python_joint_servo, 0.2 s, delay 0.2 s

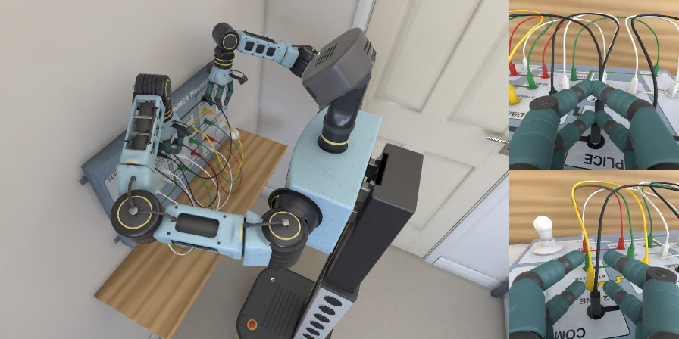R joints 89 53 -67 102 96 -103 -38, 472 -211 391, 7 14 -99, 2 99 14, 18, tips 19 -17 131, 19 17 131, -19 18 131, -19 -18 131. L joints 92 26 -71 91 92 -102 -23, 478 50 391, 6 -14 -99, -1 99 -14, 0, tips 19 2 131, 19 -7 133, -19 -5 132, -19 7 132. Torso joints 797. Base. Camera 2 545 1016, 26 -62 -74, -90 -43 5
right.servo_j([1.558, 0.923, -1.175, 1.781, 1.682, -1.796, -0.667])
right.gripper.move(0.018)
right.move_thumb(0.019, -0.017, 0.131)
right.move_index(0.019, 0.017, 0.131)
right.move_middle(-0.019, 0.018, 0.131)
right.move_ring(-0.019, -0.018, 0.131)
left.servo_j([1.603, 0.446, -1.235, 1.590, 1.614, -1.772, -0.402])
left.gripper.move(0.000)
left.move_thumb(0.019, 0.002, 0.131)
left.move_index(0.019, -0.007, 0.133)
left.move_middle(-0.019, -0.005, 0.132)
left.move_ring(-0.019, 0.007, 0.132)
torso.move(0.797)
base.move(0.000, 0.000, 0.000)

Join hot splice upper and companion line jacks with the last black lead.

right.servo_j([1.555, 0.910, -1.181, 1.755, 1.674, -1.794, -0.681])
right.move_thumb(0.019, -0.017, 0.132)
left.servo_j([1.601, 0.432, -1.239, 1.546, 1.598, -1.766, -0.434])
left.move_thumb(0.019, -0.030, 0.105)
left.move_index(0.019, 0.041, 0.086)
left.move_middle(-0.019, 0.040, 0.088)
left.move_ring(-0.019, -0.040, 0.087)
